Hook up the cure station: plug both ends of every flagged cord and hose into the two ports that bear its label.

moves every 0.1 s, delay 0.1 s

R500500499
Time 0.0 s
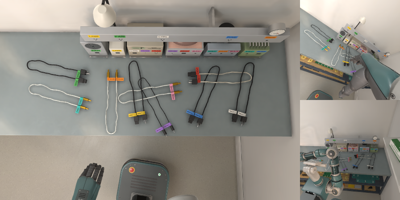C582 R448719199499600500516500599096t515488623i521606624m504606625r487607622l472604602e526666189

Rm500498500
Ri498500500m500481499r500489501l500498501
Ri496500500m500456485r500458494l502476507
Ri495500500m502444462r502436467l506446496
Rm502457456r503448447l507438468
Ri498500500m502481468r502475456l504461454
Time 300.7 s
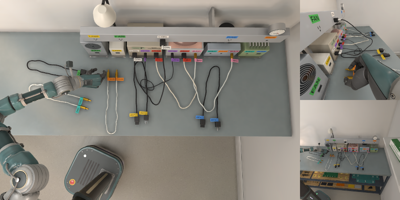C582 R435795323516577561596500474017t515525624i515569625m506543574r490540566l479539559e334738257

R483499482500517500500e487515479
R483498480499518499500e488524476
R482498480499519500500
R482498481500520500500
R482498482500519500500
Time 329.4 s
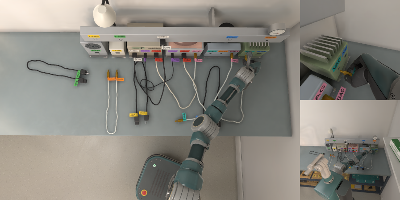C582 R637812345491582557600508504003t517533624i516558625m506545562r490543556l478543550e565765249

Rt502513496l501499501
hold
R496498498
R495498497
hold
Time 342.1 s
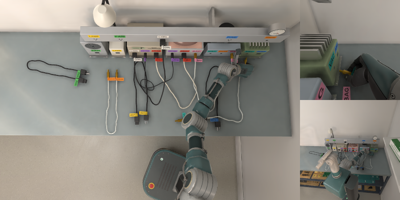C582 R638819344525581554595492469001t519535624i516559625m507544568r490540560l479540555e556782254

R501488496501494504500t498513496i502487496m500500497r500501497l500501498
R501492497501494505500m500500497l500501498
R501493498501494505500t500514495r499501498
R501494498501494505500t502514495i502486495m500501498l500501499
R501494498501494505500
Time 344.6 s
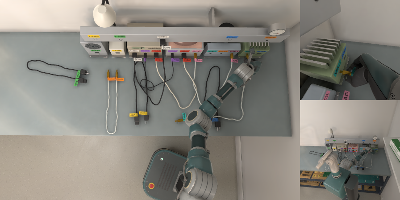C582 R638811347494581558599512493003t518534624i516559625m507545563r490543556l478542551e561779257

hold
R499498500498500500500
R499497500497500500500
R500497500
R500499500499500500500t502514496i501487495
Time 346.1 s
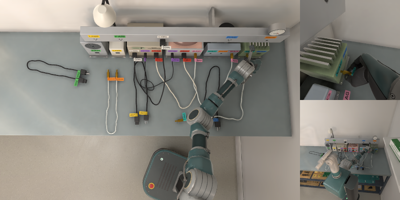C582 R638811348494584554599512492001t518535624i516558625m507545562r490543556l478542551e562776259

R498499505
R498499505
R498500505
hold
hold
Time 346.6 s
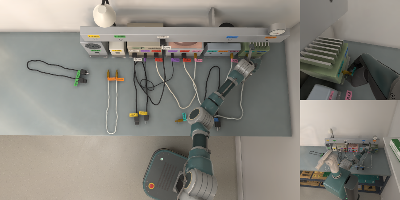C582 R638811349494584554599512492001t518535624i516559625m507545562r490543556l478542551e563775260

hold
R500500500
R501500499t504522491i504478490
Rt501508498i501492498
R500499500t499500500i499501500
Rt500499500i499501500
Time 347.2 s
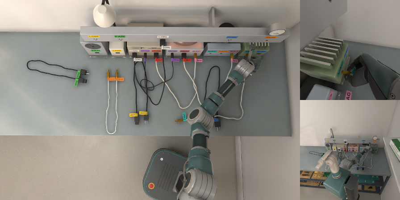C582 R638811349494584554599512492003t518534624i517559626m507545562r490543556l478542551e563776259

Rt500499499i499502499
Rt501498499i500502499
Rt500494500i499505500m500500502r500499501l500499501
Rt499491500i500508500r500499502l500500503
Rt498493501m500499507r500499505l500499503
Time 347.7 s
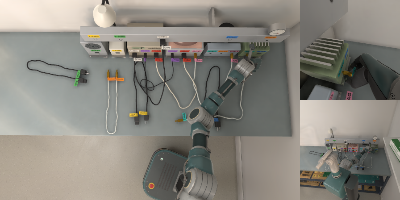C582 R638811349494584554599512492009t518530624i515564625m507545563r490542556l478541551e563776260

Ri500504500m500497506r500499504l501498506
R499499499500500499500t498499501m500499508r500498506
R498499499498498493500r500500504l500500503
R498499499496495487500t499500500m499501504r500501503l500500502
R498499498495494484500r500500502
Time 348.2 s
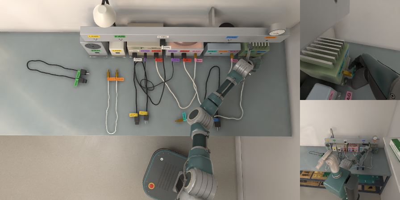C582 R638811349499585552600505494017t515524625i515570625m507543573r490541563l478540558e562776259

R497499498496494484500
R497499498496494484500l501500501
R498500498496495484500r500499501
R498500498497495483500
R497500498498495483500r500500501
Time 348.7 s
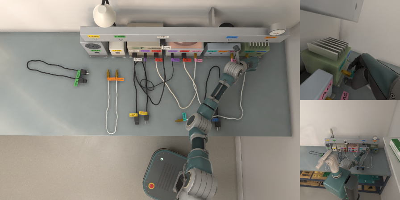C582 R638811349520587546597475505017t515524624i515570625m506544574r490540565l479539559e561782253

R497500494498495483500
R497500490499496483500t500503500i500498500
R497500488499496485500t500504499
R498500489499497487500t501514497i501488497m500500498r500500498l500500498
R499500493500498492500t500501500i500499500m500500501r499500500l500499500
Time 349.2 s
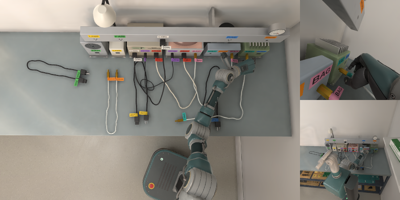C582 R637811345541579546584448514013t515527624i516568625m506544574r490540566l479539560e561790243

Rt501509498i501491498m500500499r500500499l500500499
Rt501516495i502485495m500500497r500500497l500500498
R499499499500500500500t500496501i499502501m500500501r500500501l500500501
Rt499489503
Rt499483504i498513504m500500502r500500502l500500502
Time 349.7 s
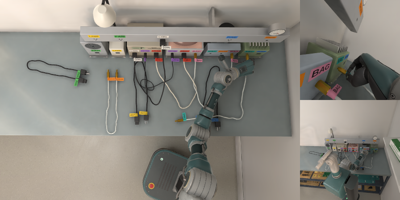C582 R637811344544577546581444515000t516537622i516558623m506543573r490540564l479539558e562791240

R500500499t499493501i499505501m500500501r500500501
Rt500499500
R500501499
R500503498t500506500i500497500
Rt500507500i500495500
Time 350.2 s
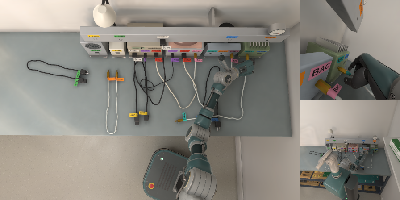C582 R637812344544577546581444515013t515526625i515566625m506543575r490540566l478539560e562791240

Ri500495500
Rt500506500i500494500
Rt500505500i501494500
Rt500505500i501494500
Rt500505500i500499500
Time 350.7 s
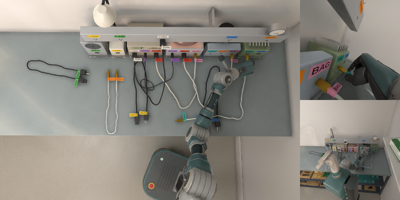C582 R637812344544577546581444515001t515535625i516559626m506543575r490540566l478539560e562791240

Rt500505498i501494498
Rt502517493i503482493m500500497r500501498l501500498
Rt503527487i505472486r500500497
Rt503530486i506469484m500500497l501500497
R498498502m500500497r500500497
R497498506t503529486m500500497r500500497l501500497
R497499509m500500497r500500497
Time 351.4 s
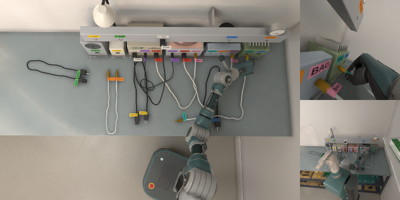C582 R637812344544577546582444515000t515538624i516557625m506544571r490540563l479539557e562791240

R496500510m500500497r500500497l500500498
R496500511m500500497r500500497l500500498
R495500513
R495501513m500500497r500501498l500501498
R495502514
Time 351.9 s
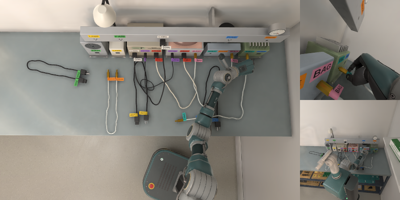C582 R637812345545577545582444514000t512538624i516557625m506544567r490540559l479539553e563789243

R494502514
R494503514m500501498r500501499l500501499
R494503514
R493503513
R497501510500497500500r499501499l500501499
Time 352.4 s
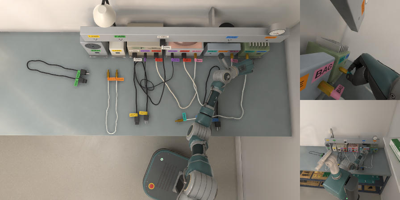C582 R637812345546577545582444513000t512539624i516558626m506545564r490541557l478541552e563789244

R501498507
R501497506
hold
hold
R495498505
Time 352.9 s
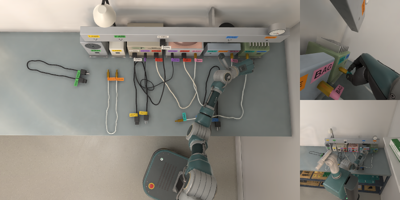C582 R637812345545577545582444514000t512538624i516557625m506545563r490542556l478542551e562790243

R494498503
R493499505
R493500509
R494500512
R494500514
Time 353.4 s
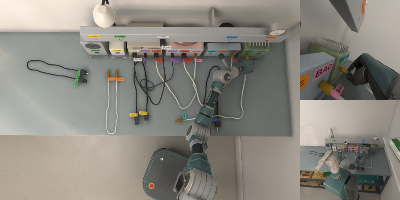C582 R637812345545577545582444514000t513539624i516558626m506545563r490542556l478542551e562790243

R493501515
R494502514
R493503513
R493503513
R492504513
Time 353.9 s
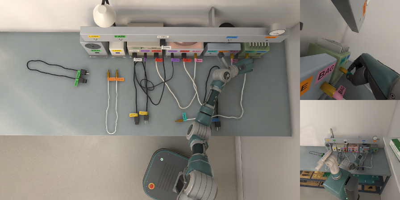C582 R637811346546577545582444513000t512539623i516558626m506545563r490542556l478542551e562788245

hold
R492502512
R492501512
R494500513
R496500512
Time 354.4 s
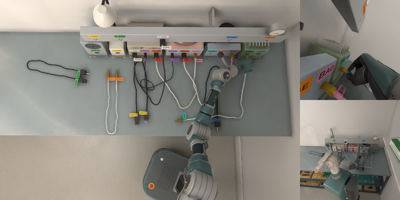C582 R636811346546577544582444513000t512540623i516559626m506545563r490542556l478542551e562788245

R497501512
R498503513
R496505513
R494506513
R492505513
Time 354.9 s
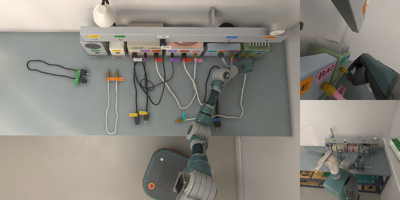C582 R637811346546577545581443513000t512540623i516559626m506545563r490542556l478542551e563788245

R491504512
R496501508
R501498503
R501497502
hold
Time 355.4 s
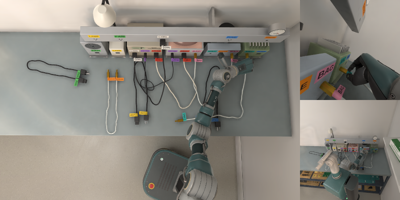C582 R637811346545577545582444514000t513540623i516558626m506545563r490542556l478542551e562789244

hold
R497498501
R498498498
R498498499
R497498501t503522491i504476490r500501500
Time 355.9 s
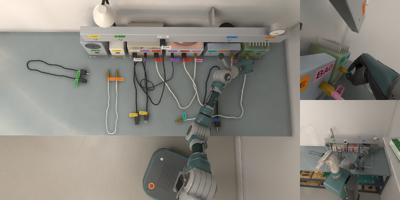C582 R637811346545577546581444515000t514539623i516558626m506545563r490542556l478542551e562790242

Rt501508497i501491497
Rt500499500i499500500r500499500
Ri499501500r500499500
Rt500499500i500502500
Rt500498500i500502500
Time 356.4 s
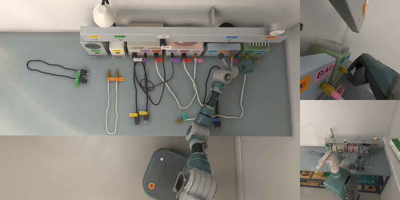C582 R636811346545577546581444515000t513537624i515560626m506545563r490542556l478542551e562790242

Rt500493500i499505499m500500502r500500501l500499501
Rt501491500i500508499m500501504r500498503
Rm500499507r500499506l501498505
R500499499i500503500m500499504r500499504l501499503
R499497497t501496500i500501500m500498505r500500503l501499506
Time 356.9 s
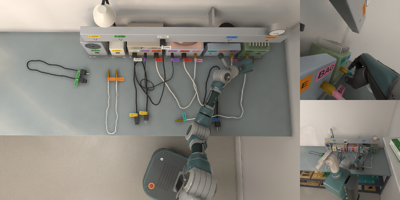C582 R636811346544577546581444515013t514529624i515569625m506544568r490540560l478540554e562790242

R495489490502499502500t501496500m500499504r500500502
R491481483503498505500r500500502l500499504
R492479478505496510500t500498501m500500502r500500502l500500502
R495481476507495513500m500501502r500500502
R499484479507495516500r500500502
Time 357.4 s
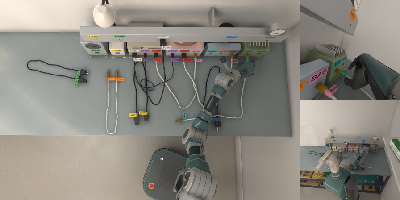C582 R633804340534578552586452516016t515524624i515569625m506543573r490540564l478539559e558794237

R501487484506496517500r500500502
R502488488504497518500
R502489489503498518500
R502488490503499518500
R502490490503499518500
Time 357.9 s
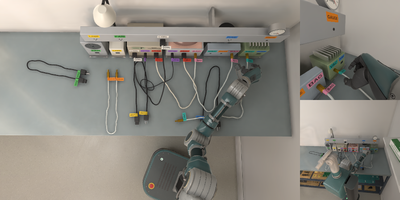C582 R633797332505579561596480518017t515524625i515569625m506544574r490540566l478539559e561795233

R502491492502499515500
R501493493502500511500
R500496496501500506500
hold
hold
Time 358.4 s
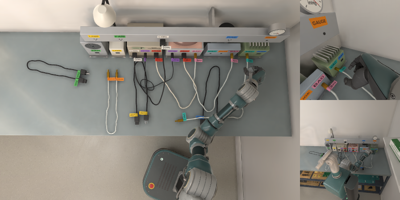C582 R633794330488577563598500519017t515524625i515569625m506544574r490540566l478539559e564793236

hold
B500501501
B499510510
B498524525
B498537538
B498540540
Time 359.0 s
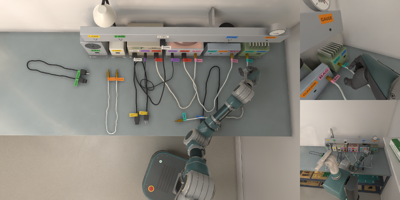C582 R619794327484577562597500525017t515524625i515569625m506544574r490540566l478539559e556793229

B498532531
B499514514
hold
hold
hold
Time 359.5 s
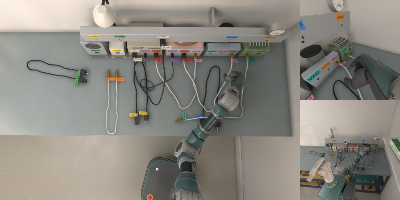C582 R607794322481577561595500530017t515524625i515569625m506544574r490540566l478539559e549793222

hold
hold
hold
hold
hold
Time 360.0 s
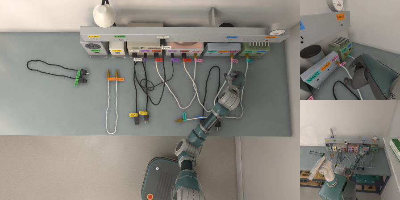C582 R607794322481577561595500530017t515524625i515569625m506544574r490540566l478539559e549793222

hold
R494500492500496500500
R489501484500491500500
R485501478499486499500
R482501474499484499500
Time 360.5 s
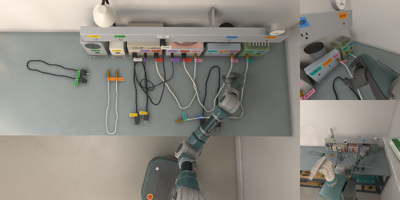C582 R603795318476577559592500538017t515524625i515569625m506544574r490540566l478539559e550795219

R480500473499483500500
R480499473499482500500
R480498473499482499500
R480498473499482499500
R479498473499482500500
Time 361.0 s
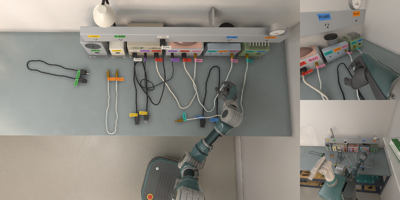C582 R591794302459579546573499568017t515524625i515569625m506544574r490540566l478539559e555800202

R479498473499482500500
R479499473499482499500
R479500473499482499500
R479501473499482499500
R479502474499482499500
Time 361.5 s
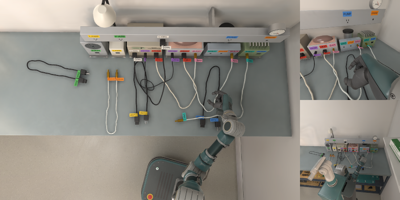C582 R581794289448580530550499586017t515524625i515569625m506544574r490540566l478539559e559801193

R479505474499482499500
R478507474499483500500
R478510473499483500500
R478513473500482499500e498501482
R478517474500482499500e491502485
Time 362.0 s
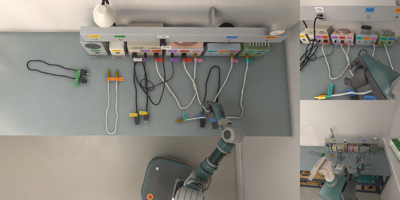C582 R570798274443581511520500598017t515524625i515569625m506544574r490540566l478539559e561801182

R479521476500483499500e481504492
R482521480500486499500e477505498
R486518485499490499500e479504501
R493510491499495500500e489502502
R498503496500498500500
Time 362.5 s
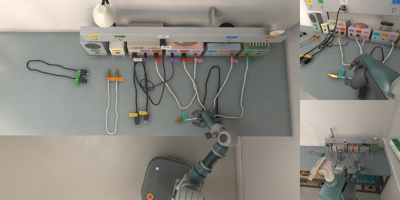C582 R561808263443582497495500600017t515524625i515569625m506544574r490540566l478539559e552803177

hold
hold
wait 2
R499500500
R499500501
hold
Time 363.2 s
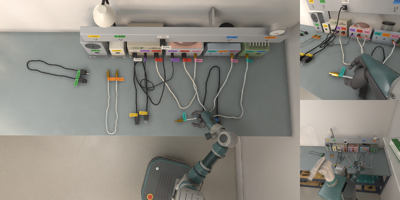C582 R561809263443582497494500600017t515524625i515569625m506544574r490540566l478539559e551803177

hold
hold
R489505498502500500500e482502500
R479512496504500499500e464503499
R472518496506500499500e451502499
